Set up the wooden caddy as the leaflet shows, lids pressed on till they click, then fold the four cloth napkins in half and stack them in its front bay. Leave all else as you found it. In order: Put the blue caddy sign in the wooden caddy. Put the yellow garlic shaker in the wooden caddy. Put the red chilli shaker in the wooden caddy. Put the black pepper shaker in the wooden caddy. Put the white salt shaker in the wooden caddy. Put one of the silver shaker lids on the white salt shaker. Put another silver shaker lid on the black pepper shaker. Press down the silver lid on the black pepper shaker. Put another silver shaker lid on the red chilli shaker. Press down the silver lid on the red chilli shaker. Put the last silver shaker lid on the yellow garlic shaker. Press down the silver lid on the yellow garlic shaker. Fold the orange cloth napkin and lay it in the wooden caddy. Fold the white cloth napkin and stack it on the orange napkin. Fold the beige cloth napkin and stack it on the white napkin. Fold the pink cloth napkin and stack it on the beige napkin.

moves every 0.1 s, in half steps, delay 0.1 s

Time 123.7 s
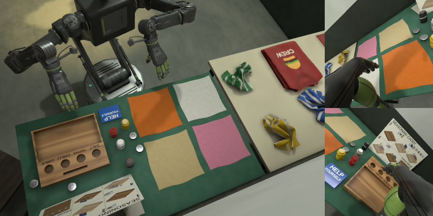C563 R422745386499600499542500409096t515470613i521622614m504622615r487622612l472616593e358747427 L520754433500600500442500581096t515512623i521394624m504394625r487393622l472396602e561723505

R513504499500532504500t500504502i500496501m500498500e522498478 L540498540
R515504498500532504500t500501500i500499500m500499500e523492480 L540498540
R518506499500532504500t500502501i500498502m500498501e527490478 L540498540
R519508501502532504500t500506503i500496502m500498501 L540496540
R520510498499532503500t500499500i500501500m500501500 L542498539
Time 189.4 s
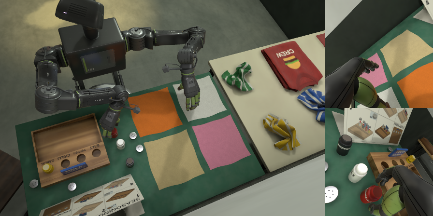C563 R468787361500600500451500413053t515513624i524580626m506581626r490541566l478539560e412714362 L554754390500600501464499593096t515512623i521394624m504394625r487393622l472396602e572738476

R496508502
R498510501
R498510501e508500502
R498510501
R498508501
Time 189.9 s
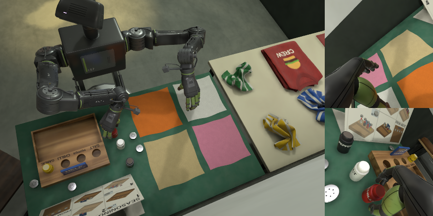C563 R468790361500600500451500413053t515513624i524580626m506581626r490541566l478539560e413715362 L554754390500600501464499593096t515512623i521394624m504394625r487393622l472396602e572738476

R496506502
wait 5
R497498499
hold
hold
Rt500502500i500498500m500497500
Rt500512500i500488500m500488500
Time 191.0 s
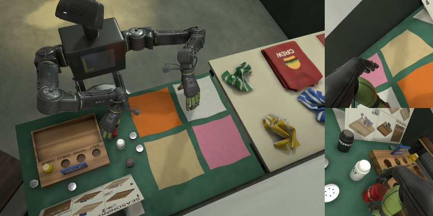C563 R468791361500600500451500413052t515513624i524580626m506580626r490541566l478539560e413715362 L554754390500600501464499593096t515512623i521394624m504394625r487393622l472396602e572738476

Ri500488500m500488500
Rt501501500i500498500m500499500
Rt501510498i499496499m500496498r500500499l500500499
Rt502523494i498490497m500490496r500500497l501500497
Rt503534488i498482495m499483494
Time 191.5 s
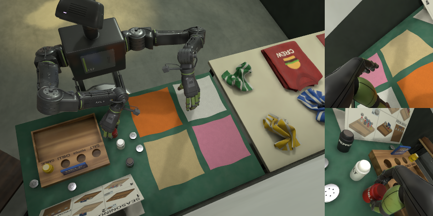C563 R468791361500600500451500413033t515523624i523572625m506571625r490541564l479539559e413715362 L554754390500600501464499593096t515512623i521394624m504394625r487393622l472396602e572738476

Rt503532489i498482495r500500497l501501497
R496498502i498481495m500484494r500500497l501500497
Ri498482495l500500498
Rt503529490i498483495m500485495r500500497l500500498
Rt503527491i498485496m499487495l500500498
Rt502525492i499486496m499488496r499501497l500501498
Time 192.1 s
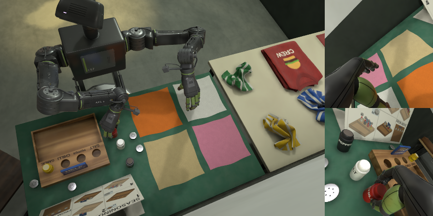C563 R468791361500600500451500413032t515523624i523571625m506570625r491540559l479540554e413715362 L554754390500600501464499593096t515512623i521394624m504394625r487393622l472396602e572738476

Rt502522494i499487497m500489497l500501498
R498486501
R498468501t502521494i498488497r500501499l500501499
R498450501m500490496l500501499
R498436501t502520495m500490497r500501499
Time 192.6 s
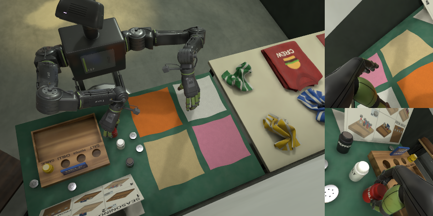C563 R468787361500600500451500413032t515523624i524571625m506570625r490542557l478541552e411712362 L554754390500600501464499593096t515512623i521394624m504394625r487393622l472396602e572738476

R495442498t502522494m500489496r500501499
R491460496
R478474485
R461480471t503524493i499487497e461480503
R444484460e446466509
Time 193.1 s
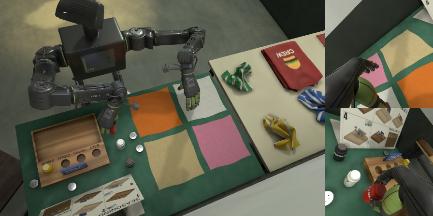C563 R465776358500600500451500413032t515523624i524571625m506570625r490543556l478542551e404706364 L554754390500600501464499593096t515512623i521394624m504394625r487393622l472396602e572738476

R433486453e432476505
R425488448
R423492444499500503500
R428494448
R430496452
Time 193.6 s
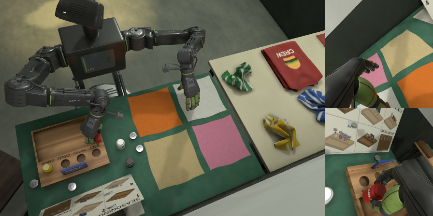C563 R446773344500600500451500413032t515523624i525571625m506570625r490543556l478542551e383705364 L554754390500600501464499593096t515512623i521394624m504394625r487393622l472396602e572738476

R430498452t502523494i498488497
R428500448
R425500448
R425502448
R430504452
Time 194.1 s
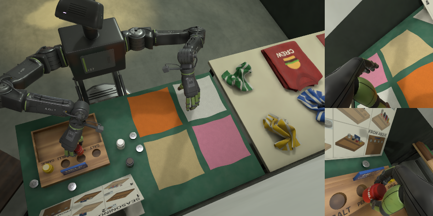C563 R427773329500600500451500413032t515523624i524571625m506570625r490543556l478542551e364711365 L554754390500600501464499593096t515512623i521394624m504394625r487393622l472396602e572738476

R437506457500500500500
R453508469
R471510481
R486514492
R495522498
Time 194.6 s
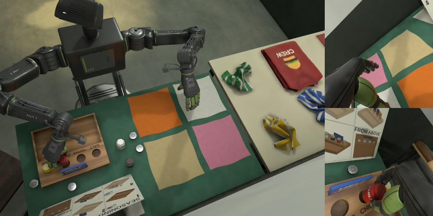C563 R415776320500600500451500413032t515523624i524571625m506570625r490543556l478542551e355716367 L554754390500600501464499593096t515512623i521394624m504394625r487393622l472396602e572738476

R498518501
R499508503
hold
hold
hold
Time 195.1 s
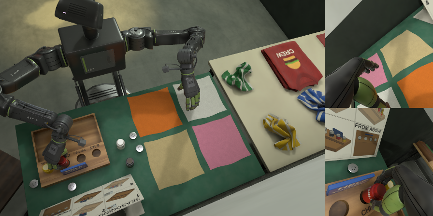C563 R414780320500600500451500413032t515523624i524571625m506570625r490543556l478542551e355717367 L554754390500600501464499593096t515512623i521394624m504394625r487393622l472396602e572738476

hold
hold
R501496502
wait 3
Rt503522494
R498502501
R499504503
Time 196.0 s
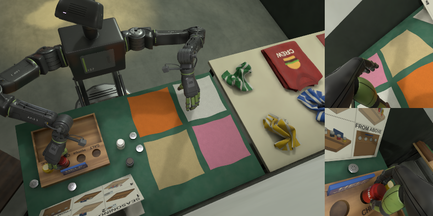C563 R415780320500600500451500413032t515523624i524571625m506570625r490543556l478542551e356717366 L554754390500600501464499593096t515512623i521394624m504394625r487393622l472396602e572738476

R499506503
R499506503t503523493
R498504501e503496501
R498504501
R498502501t502524493i498487497
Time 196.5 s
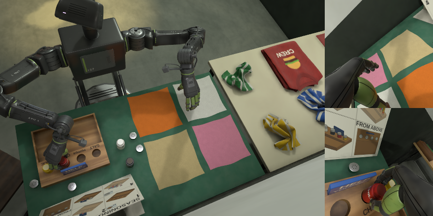C563 R415782320500600500451500413032t516523624i524571625m506570625r490543556l478542551e356717366 L554754390500600501464499593096t515512623i521394624m504394625r487393622l472396602e572738476

R498504501
R498504501
R499504503
R497506504
R499508503
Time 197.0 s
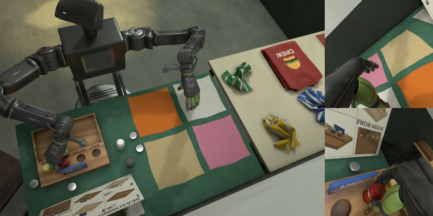C563 R415783320500600500451500413032t516523624i524571625m506570625r490543556l478542551e356718366 L554754390500600501464499593096t515512623i521394624m504394625r487393622l472396602e572738476

R498510501
R498510501
R498510501
R499508503
R499506503
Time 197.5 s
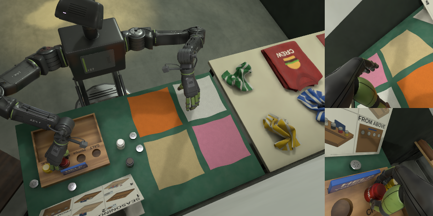C563 R415787320500600500451500413032t516523624i524571625m506570625r490543556l478542551e357719365 L554754390500600501464499593096t515512623i521394624m504394625r487393622l472396602e572738476

R498506501
R498506501
R498504501t501524493
R499502503
R499504503
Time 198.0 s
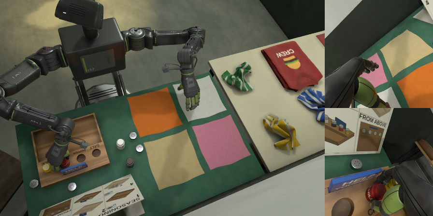C563 R415788320500600500451500413032t516523624i524571625m506570625r490543556l478542551e357720365 L554754390500600501464499593096t515512623i521394624m504394625r487393622l472396602e572738476

R498506501
R498498501
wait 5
Rt501515497i499492498m500493498
Rt500503500i500499500m500499500
Rt500498500i500502500m500502500
Rt500497500i500504500m500504500
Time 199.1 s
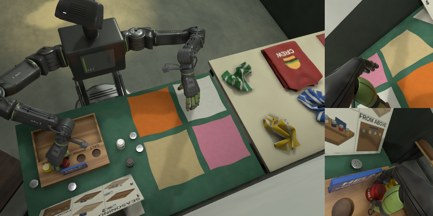C563 R415788320500600500451500413034t515521624i524571626m506570625r490543556l478542551e357720365 L554754390500600501464499593096t515512623i521394624m504394625r487393622l472396602e572738476

Rt500493500i500508500m500508500r500499501l500499501
Rt500493500m500508500r500497503l500500503
Rt500495500m500505500r500498506l500499503
Rl501497504
Ri499500500r500500503l501498505
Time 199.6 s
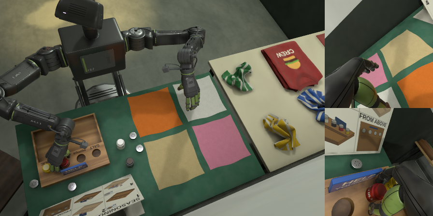C563 R415788320500600500451500413050t515514624i524580626m506580625r490540560l478541554e357720365 L554754390500600501464499593096t515512623i521394624m504394625r487393622l472396602e572738476

Rr500500502
Rt500501500r500500502l500501503
Rr500500502l500500502
Rr500500502
R499492503r500500502
R499474503
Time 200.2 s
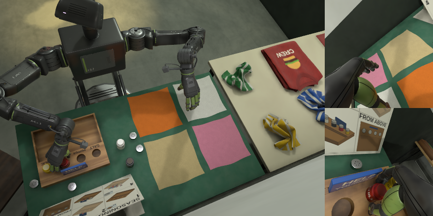C563 R415788320500600500451500413050t515514624i523580626m506580625r490540565l478539560e357720365 L554754390500600501464499593096t515512623i521394624m504394625r487393622l472396602e572738476

R498458501t500499500i500501500m500501500
R498448501
R506448503
R524458507
R548466512e541474491
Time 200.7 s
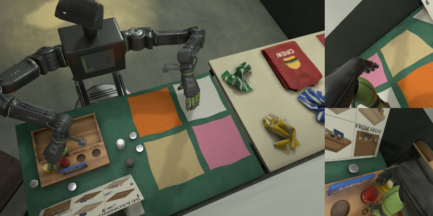C563 R416777320500600500451500413051t515514624i523580626m506580625r490540566l478539560e357716366 L554754390500600501464499593096t515512623i521394624m504394625r487393622l472396602e572738476

R571474518e563470486
R586480519e576476481
R588488518e579484482
R583494514e578490484
R578496509499500498500e576494488
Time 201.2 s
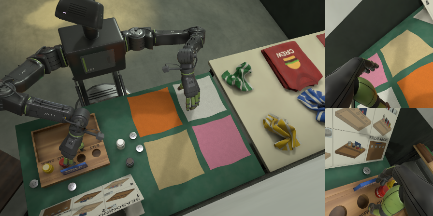C563 R437772325499600500451500413052t515514624i523580626m506580625r490540566l478539560e378710362 L554754390500600501464499593096t515512623i521394624m504394625r487393622l472396602e572738476

R578498505e576496492
R579500502
R580500499
R580502499
R579502498
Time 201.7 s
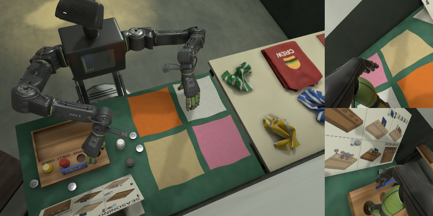C563 R460772325500600500451500413052t515514624i523580626m506580625r490540566l478539560e400711361 L554754390500600501464499593096t515512623i521394624m504394625r487393622l472396602e572738476

R575502495
R572502494e578512514
R568504495
R562508493
R555520492497498499500
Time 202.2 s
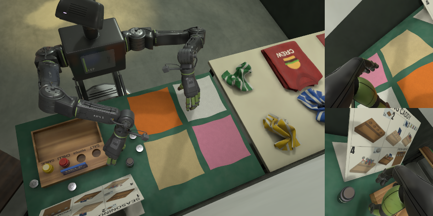C563 R482774324500600501451501413052t515514624i523580626m506580625r490540566l478539560e420716364 L554754390500600501464499593096t515512623i521394624m504394625r487393622l472396602e572738476

R544526494e548548503
R531530494e533554498
R519526497e522540499
Re512520500
hold
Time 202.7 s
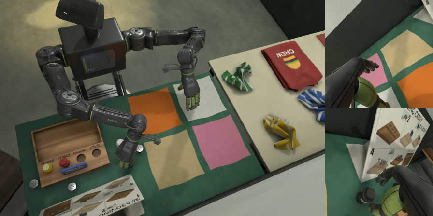C563 R491781322500600500452500412052t515514624i523580626m506580625r490540566l478539560e428726364 L554754390500600501464499593096t515512623i521394624m504394625r487393622l472396602e572738476

hold
hold
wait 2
R496500500
hold
hold
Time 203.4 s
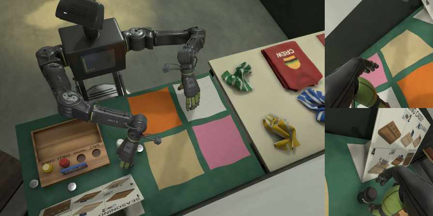C563 R490781322500600500452500412052t515514624i523580626m506580625r490540566l478539560e428726364 L554754390500600501464499593096t515512623i521394624m504394625r487393622l472396602e572738476

hold
R498500501
R498504501
R500508500e506514499
R500508500500502500500e506518499
R498508501e502516499
